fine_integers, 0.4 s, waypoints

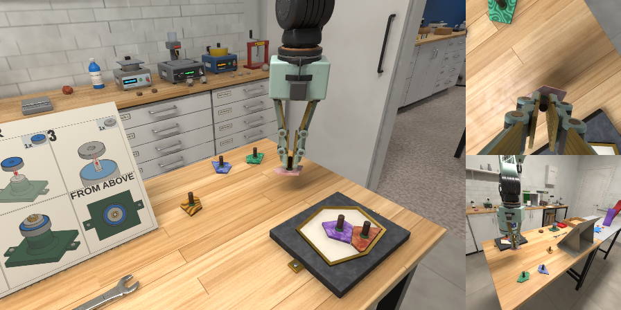R 812 -232 102, 2 0 -100, -69 -72 -1, 11. Camera 390 223 446, 73 -49 -48, -57 -82 -3
81198,-23240,10180,-29130,11670,-272,1093

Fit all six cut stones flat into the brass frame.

69953,-21844,11468,-30097,9099,75,24
